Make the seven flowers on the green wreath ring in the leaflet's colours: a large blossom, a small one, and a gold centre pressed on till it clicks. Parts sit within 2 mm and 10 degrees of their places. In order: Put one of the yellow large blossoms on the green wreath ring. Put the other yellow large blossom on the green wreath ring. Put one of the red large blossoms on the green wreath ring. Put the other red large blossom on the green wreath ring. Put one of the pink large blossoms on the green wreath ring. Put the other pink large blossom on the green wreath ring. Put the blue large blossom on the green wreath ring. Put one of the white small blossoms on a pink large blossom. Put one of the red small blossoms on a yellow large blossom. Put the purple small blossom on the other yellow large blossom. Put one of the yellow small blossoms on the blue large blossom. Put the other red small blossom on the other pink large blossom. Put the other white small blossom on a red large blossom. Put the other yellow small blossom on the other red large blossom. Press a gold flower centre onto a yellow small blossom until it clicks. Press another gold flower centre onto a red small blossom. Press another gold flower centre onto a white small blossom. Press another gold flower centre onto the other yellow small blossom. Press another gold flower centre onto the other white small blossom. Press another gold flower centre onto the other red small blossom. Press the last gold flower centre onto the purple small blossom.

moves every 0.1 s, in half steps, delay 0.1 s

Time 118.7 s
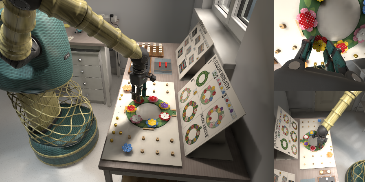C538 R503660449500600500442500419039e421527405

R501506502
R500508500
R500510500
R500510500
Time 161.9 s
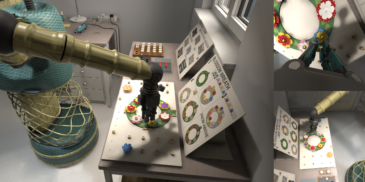C538 R516656407499600500541501409013e410548377

R577502545
R568504538
R558506533
R543508525
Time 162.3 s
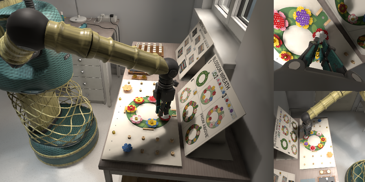C538 R532657416499600500541501409013e425550387

R529508517
R521508511502500499500
R511510507
R505510504
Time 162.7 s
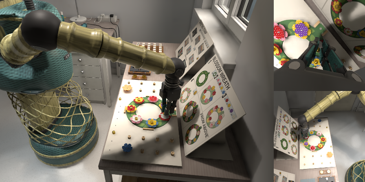C538 R538659420500600501541501409013e432552392

R503506501
R500502500
hold
hold
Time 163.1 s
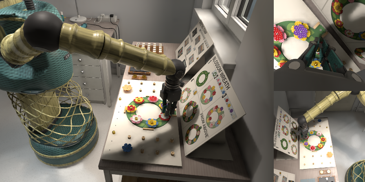C538 R538660420500600501541501409013e433553392

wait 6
R501500502
R503502501
R502504499
R500506500
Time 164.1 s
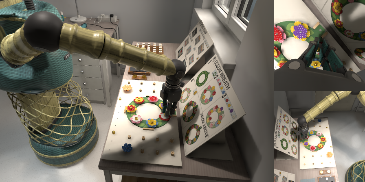C538 R539661420500600501541501409013e433553392

R500508500
R500510500e502510496
R500510500e501510494
R498510501
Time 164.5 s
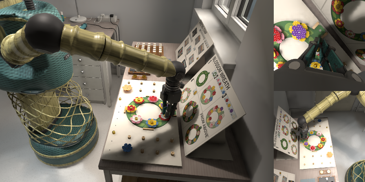C538 R539663419500600501541501409013e433554392

R499510503
R499514503
hold
R500514500
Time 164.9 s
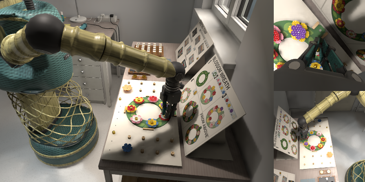C538 R539663419500600500541500409013e434555392

R500512500
R500508500
R501506502
R501504502
R501502502
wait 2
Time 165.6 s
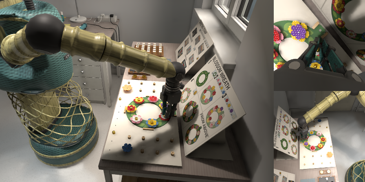C538 R539663419500600501541501409013e434555392

R501502502500500500510
R501502502500500500506
hold
hold
R498496501
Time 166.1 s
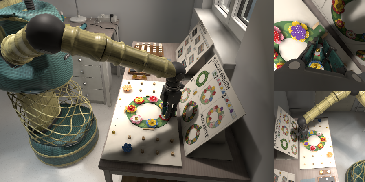C538 R539663420499600501541501409018e434555392

R498486501
R489474497
R472468489
R447472479e448478464
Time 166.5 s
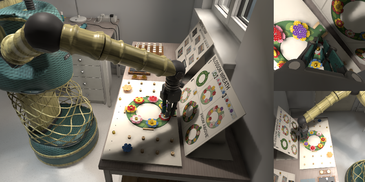C538 R538661419500600501541501409019e432553392

R420482469e430476451
R404490463e418476447
R399496461500500500500e414480447
R399498461e412486448
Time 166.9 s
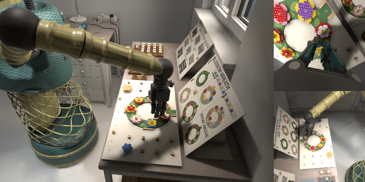C538 R520656412500600501541501409019e413547380

R399498461e410492449
R399498461e407496451
R401500460e406500454
R407500463e411506458
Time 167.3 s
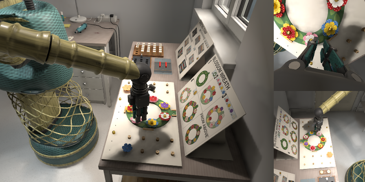C538 R501656405501600501541501409019e398546371

R417504469e421510464
R432508474e436512471
R447512479e451512478
R466514486e473510486
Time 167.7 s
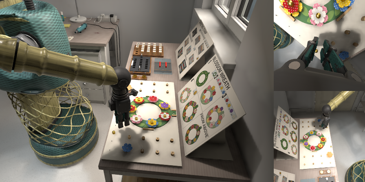C538 R483657399501600501541501409019e380548363

R482514494498500501500e491506494
R493512497e501504497
R497506499
R498502501
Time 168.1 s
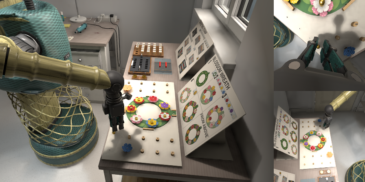C538 R478660397500600501541501409019e376549361

hold
hold
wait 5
R500508500
R500516500
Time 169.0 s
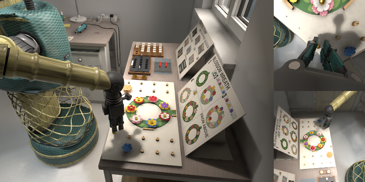C538 R478661397500600501541501409019e376549361

R501522502
R501522502
R500516500
R500510500
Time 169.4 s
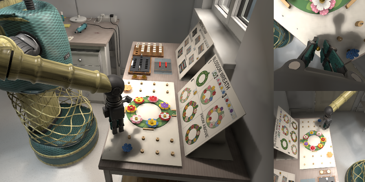C538 R478665397500600501541501409019e378550361

hold
hold
hold
R500500500500500500490
hold
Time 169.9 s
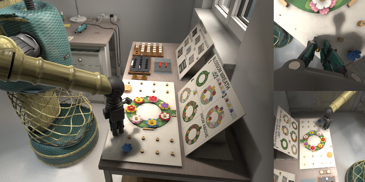C538 R478666397500600501541501409019e379551361

hold
hold
R499492503
R499484503500500500496
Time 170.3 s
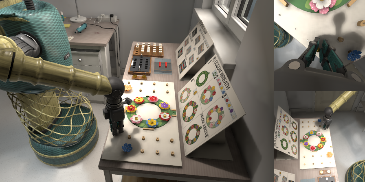C538 R478667397500600501541501409013e379551361

R504470507500500500504e495494503
R513458518e504486510
R529456536e528476523
R551468560e560470536
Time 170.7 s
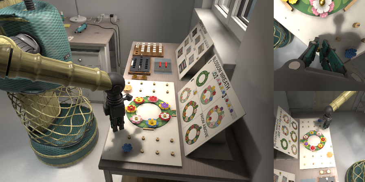C538 R479661398500600501541501409013e378549362

R563484576e582474546
R569494582e590478551
R570498584e589484553
R568500585e587490554
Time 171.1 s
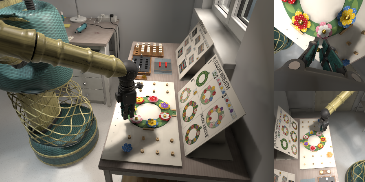C538 R494656415499600500541500409013e399542374

R568502585e584494556
R570500584e582496557
R569500582e577500556
R564500578e571504555
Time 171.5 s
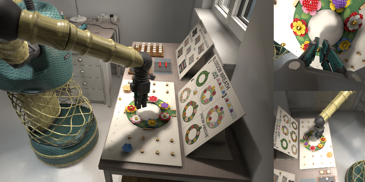C538 R507656430499600500541500409013e413541384

R560502571e563506553
R553504564e555508548
R544506553
R534508540
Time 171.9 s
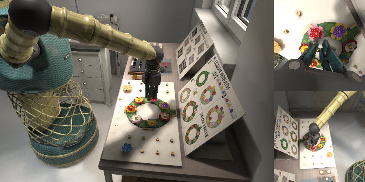C538 R520657445499600500541500409013e427542396

R525510529
R516510518
R509512511
R505510504
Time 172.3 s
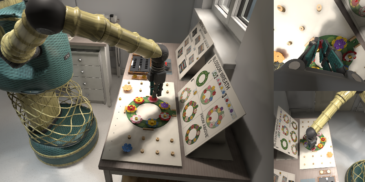C538 R526659452500600500541500409013e434543402

R501506502
R500504500
hold
hold
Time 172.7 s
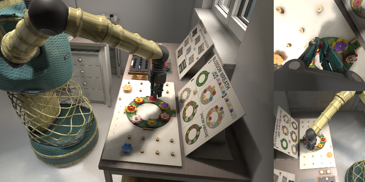C538 R526661453500600500541500409013e435544402

hold
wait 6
R498502501
R498504501
R500506500
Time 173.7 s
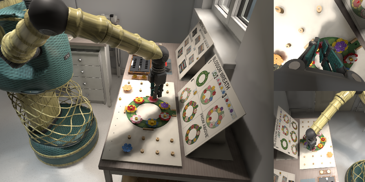C538 R526661453500600500541500409013e435544402

R500508500
R500508500
R498508501
R498508501
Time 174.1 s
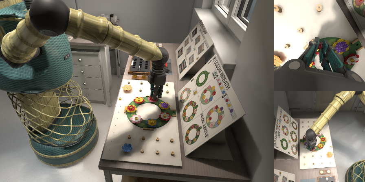C538 R526662452500600500541500409013e435545402

R501510502
R500510500
R500512500
hold
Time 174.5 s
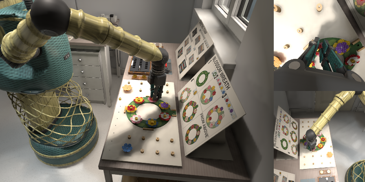C538 R526663452500600500541500409013e436545403

R498508501e502510492
R498506501e499508491
R500502500
R500500500
